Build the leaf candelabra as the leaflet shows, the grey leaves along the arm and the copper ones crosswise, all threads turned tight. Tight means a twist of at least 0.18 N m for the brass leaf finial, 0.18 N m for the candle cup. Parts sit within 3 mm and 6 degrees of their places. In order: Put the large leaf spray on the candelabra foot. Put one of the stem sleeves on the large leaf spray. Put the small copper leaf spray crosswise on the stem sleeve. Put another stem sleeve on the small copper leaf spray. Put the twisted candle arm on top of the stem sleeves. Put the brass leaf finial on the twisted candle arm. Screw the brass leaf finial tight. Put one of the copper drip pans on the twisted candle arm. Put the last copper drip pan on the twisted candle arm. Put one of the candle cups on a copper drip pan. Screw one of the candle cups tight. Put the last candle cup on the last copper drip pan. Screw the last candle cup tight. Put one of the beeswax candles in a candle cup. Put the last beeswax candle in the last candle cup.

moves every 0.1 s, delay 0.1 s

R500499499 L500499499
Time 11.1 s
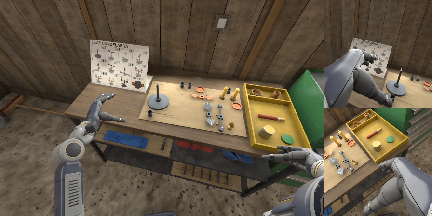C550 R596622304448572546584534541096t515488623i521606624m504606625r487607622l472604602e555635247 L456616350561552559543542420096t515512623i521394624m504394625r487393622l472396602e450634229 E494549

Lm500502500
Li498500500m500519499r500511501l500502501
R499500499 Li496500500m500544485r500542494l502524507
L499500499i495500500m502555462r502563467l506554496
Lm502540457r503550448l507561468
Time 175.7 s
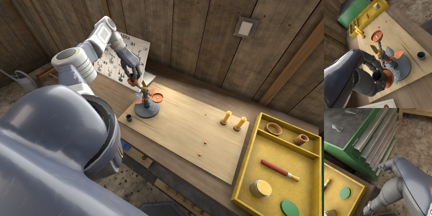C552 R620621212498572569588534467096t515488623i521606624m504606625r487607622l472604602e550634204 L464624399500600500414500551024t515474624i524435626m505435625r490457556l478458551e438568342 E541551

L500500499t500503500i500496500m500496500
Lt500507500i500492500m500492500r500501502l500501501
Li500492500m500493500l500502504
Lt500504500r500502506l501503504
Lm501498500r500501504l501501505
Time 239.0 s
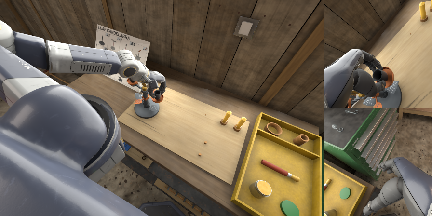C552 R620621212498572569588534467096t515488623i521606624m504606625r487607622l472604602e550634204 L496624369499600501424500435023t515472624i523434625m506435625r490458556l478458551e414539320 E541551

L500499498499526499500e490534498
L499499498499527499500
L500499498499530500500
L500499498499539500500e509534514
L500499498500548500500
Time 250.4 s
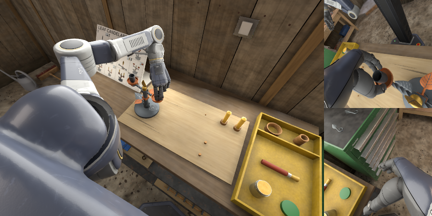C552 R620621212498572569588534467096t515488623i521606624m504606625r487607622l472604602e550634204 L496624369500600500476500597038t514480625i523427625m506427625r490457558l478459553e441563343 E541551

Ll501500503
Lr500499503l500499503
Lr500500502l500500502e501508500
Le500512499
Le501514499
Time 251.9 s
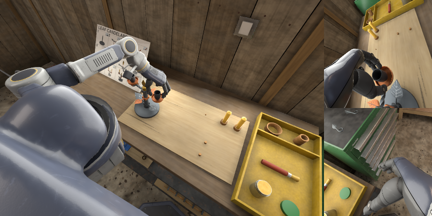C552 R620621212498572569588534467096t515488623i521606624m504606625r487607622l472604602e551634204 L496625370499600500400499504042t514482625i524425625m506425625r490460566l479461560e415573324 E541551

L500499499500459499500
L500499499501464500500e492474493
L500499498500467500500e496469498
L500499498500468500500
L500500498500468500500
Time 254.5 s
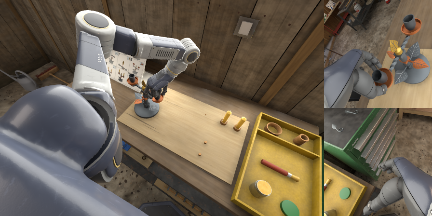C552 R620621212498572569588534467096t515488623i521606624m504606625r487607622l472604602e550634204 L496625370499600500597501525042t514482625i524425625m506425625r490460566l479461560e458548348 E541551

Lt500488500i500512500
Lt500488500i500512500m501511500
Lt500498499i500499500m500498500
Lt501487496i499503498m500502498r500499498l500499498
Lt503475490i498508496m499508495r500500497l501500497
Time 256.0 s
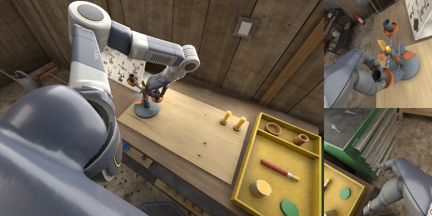C552 R620622212498572569588534467096t515488623i521606624m504606625r487607622l472604602e550634204 L496626370500600500598500479021t516472624i524436625m506435624r490459557l478459552e455543347 E541551

L499499500500524500500e484504497
L499499500501524500500
L499499500501524500500r499499499e482500495
L498499500500524500500
L499499500500524500500e480501493
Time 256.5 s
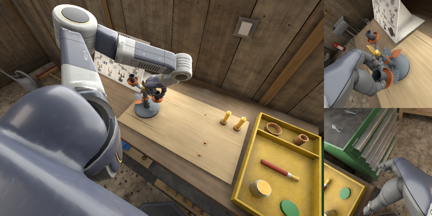C552 R620622212498572569588534467096t515488623i521606624m504606625r487607622l472604602e550634204 L496626370499600500578501438021t516472624i524436625m506435624r490458556l478458551e447544345 E541551

L499499500500524500500e477507492
L499499500500524499500
L499499500500524499500
L499499500500525500500
L499499500500525500500
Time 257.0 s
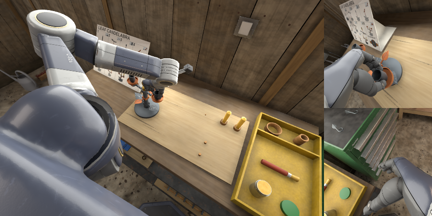C552 R620621213498572569588534467096t515488623i521606624m504606625r487607622l472604602e550634204 L496625370500600500542500409021t517472624i524436625m506436624r490458556l478458551e435545340 E541551

L500498500500524500500t499470488m499511495r500499500
L500498500500524499500e481491484
L500499500501524499500
L499499500501524499500
L499498500500525500500t497471489
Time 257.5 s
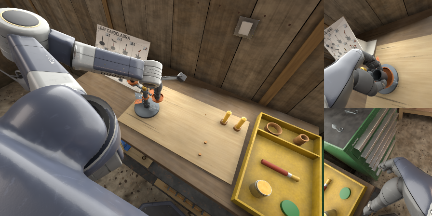C552 R620621213498572569588534467096t515488623i521606624m504606625r487607622l472604602e550634204 L496625370499600500497500400020t519472624i523436625m505437624r490457556l478458551e424541332 E541551

L500498501500524500500e482501484
L500498501500515499500t494471489m501510496
L500498500500506499500
Lt491471489
hold
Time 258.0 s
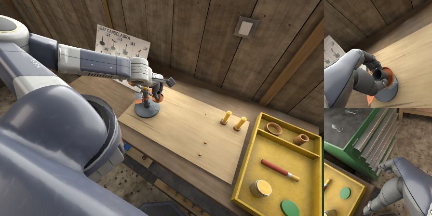C552 R620621213498572569588534467096t515488623i521606624m504606625r487607622l472604602e551634204 L496625370500600500465500406020t521471624i523435625m505437624r490457556l478458551e418541325 E541551

Lt495477492i499512496m501508497
Lt496491498i500505499m500503499
Lt500501500i500499500m500499500
Lt500502500i500498500m500498500
Lt500502500i499496500m500496500
Lt499503500i500496500m500496500
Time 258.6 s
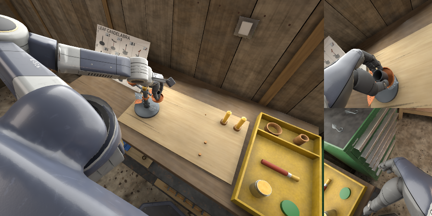C552 R620621213498572569588534467096t515488623i521606624m504606625r487607622l472604602e550634204 L496625370500600500465500406025t522474625i524433625m505436624r490457556l478458551e417541325 E541551

Lt496509499i500491500m500490500r500500503l500501501
Lt494509500m501491501r500500504l501502505
Lt495506500m501493501r500501504l500502504
Lt497501500r500502506l501502506
Lr500503504
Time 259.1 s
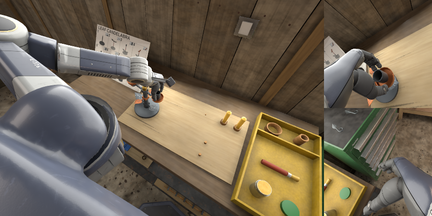C552 R620621213498572569588534467096t515488623i521606624m504606625r487607622l472604602e550634204 L496625370500600500465500406044t516483624i523424625m506425625r490458560l478460555e417541325 E541551

Lr500502503l501500504
Lt499500500r500500502l500500502
Lr500500502
hold
L500498499
L500490499
L502481498e498496496
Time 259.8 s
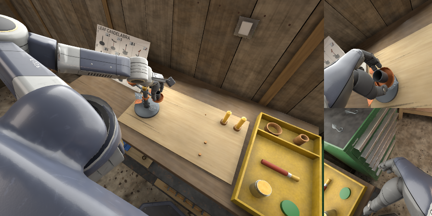C552 R620621213498572569588534467096t515488623i521606624m504606625r487607622l472604602e550634204 L496625370500600500465500406044t515483624i523424625m506424625r490460566l478461559e417541325 E541551

L515482497499499497500e500508503
L530488495498498494500
L542499495497498492500
L548508495497498491500
L550513494497498490500e530527527
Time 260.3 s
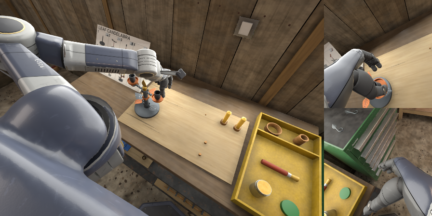C552 R620621213498572569588534467096t515488623i521606624m504606625r487607622l472604602e551634204 L508619369508600497467500406044t515483624i523424625m506424625r490460566l478461559e421545330 E541551

L550514494497498490500e530529524
L550513493497497490500e533531522
L550513493498497490500e533531518
L550513493498498490500e536528515
L550514493497498490500e535530511
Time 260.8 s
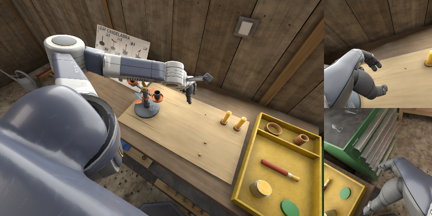C552 R620621212498572569588534467096t515488623i521606624m504606625r487607622l472604602e550634204 L537626366526596492471500404044t515483624i523424625m506424625r490460566l478461559e438561343 E541551

L550514493498497490500e536530508
L549514494498497489500e536531504
L548513494498498490500e535529501
L545512494498498491500e535525499
L534513495499498493500e527520497
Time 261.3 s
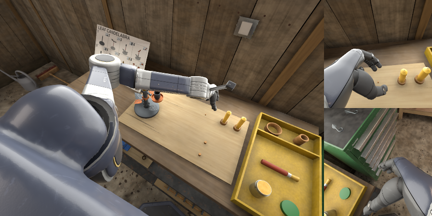C552 R620621212498572569588534467096t515488623i521606624m504606625r487607622l472604602e550634204 L566634362544589488475500403044t515483624i523424625m506424625r490460566l478461559e458577346 E541551

L520514496500499496500e518514497
L508509498e509508498
hold
L499499500
hold
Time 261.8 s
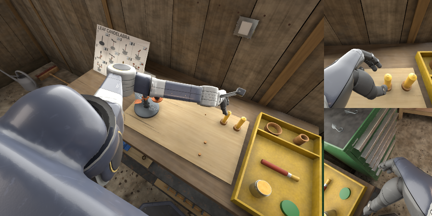C552 R620621212498572569588534467096t515488623i521606624m504606625r487607622l472604602e550634204 L577640361550586488477500403044t515483624i523424625m506424625r490460566l478461559e467583345 E541551

hold
hold
L504506498
L508513497
L509516497
L509516498
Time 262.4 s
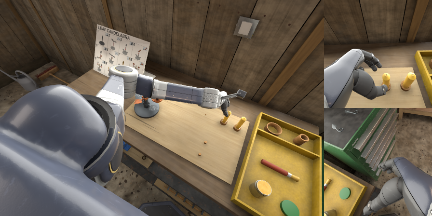C552 R620621212498572569588534467096t515488623i521606624m504606625r487607622l472604602e550634204 L579643361550586488477500403044t515483624i523424625m506424625r490460566l478461559e469585345 E541551

L507513498
L505509498
L502504498
hold
hold
